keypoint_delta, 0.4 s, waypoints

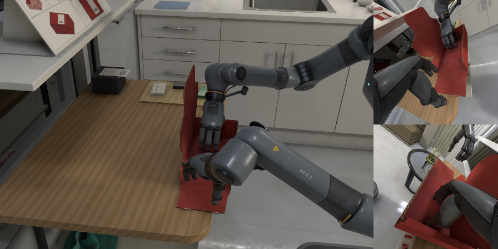R 95 688 1043, 0 100 2, -25 2 -97, 52, tips 17 12 124, 27 80 125, 6 82 125, -16 81 121. L 54 623 750, -7 98 18, 42 19 -89, 72, tips 17 -2 123, 28 -91 124, 6 -91 125, -17 -91 121. Base. Camera 1487, 0 51 86, 100 -1 0

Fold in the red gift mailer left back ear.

R499508499503498507501501499t500500500i501509500m500499501r500500500 L462533495496504493505496517t500504500i500495500m500495500r500495500 B500500500
